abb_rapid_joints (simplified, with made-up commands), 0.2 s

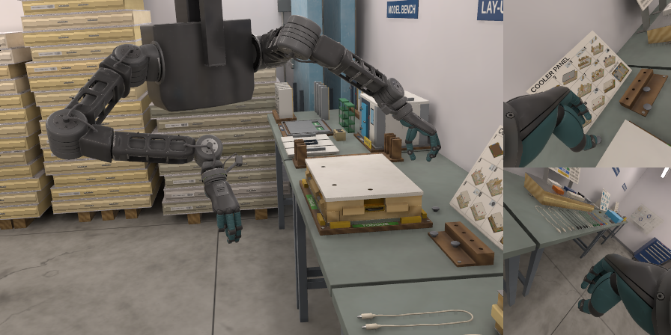R joints 53 50 -84 117 21 -76 86, 485 -168 124, 0 0 -100, 99 -16 0, 20, tips 15 29 124, 23 65 126, 6 64 125, -10 40 66. L joints 103 -22 125 114 -46 -40 -78, 477 503 200, 0 0 -100, -77 -64 0, 30, tips 15 -24 124, 21 -69 125, 4 -69 125, -13 -69 122. Torso joints 473. Base. Camera 1534 -658 657, -84 45 -30, 49 87 -6
T_ROB_R: MoveAbsJ [53.3,49.9,-84.1,117.0,21.4,-75.5,85.8], v10, fine, tool0;
T_ROB_R: g_MoveTo 20.1;
T_ROB_R: Set_thumb [15.0,29.3,124.2];
T_ROB_R: Set_index [23.4,64.6,125.9];
T_ROB_R: Set_middle [5.9,64.2,125.5];
T_ROB_R: Set_ring [-9.8,40.1,65.9];
T_ROB_L: MoveAbsJ [103.5,-21.9,124.9,113.9,-45.8,-40.2,-78.4], v10, fine, tool0;
T_ROB_L: g_MoveTo 30.4;
T_ROB_L: Set_thumb [14.6,-23.8,124.3];
T_ROB_L: Set_index [20.9,-69.4,125.1];
T_ROB_L: Set_middle [3.6,-69.0,125.1];
T_ROB_L: Set_ring [-12.8,-69.4,121.6];
Set_torso [473.0];
Set_base [0.0,0.0,0.0];

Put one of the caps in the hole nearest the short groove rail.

T_ROB_R: MoveAbsJ [53.6,50.0,-83.9,117.4,21.8,-75.9,85.6], v30, fine, tool0;
T_ROB_R: g_MoveTo 19.9;
T_ROB_R: Set_thumb [15.2,29.2,123.6];
T_ROB_R: Set_middle [5.8,64.8,124.6];
T_ROB_R: Set_ring [-9.8,40.1,66.0];
T_ROB_L: MoveAbsJ [103.5,-21.7,125.0,113.9,-46.0,-40.3,-78.3], v10, fine, tool0;
T_ROB_L: Set_thumb [14.8,-23.5,124.3];
T_ROB_L: Set_index [20.9,-70.2,124.7];
T_ROB_L: Set_middle [3.6,-68.9,125.1];
T_ROB_L: Set_ring [-12.4,-69.7,121.8];
Set_base [0.1,-0.1,0.0];
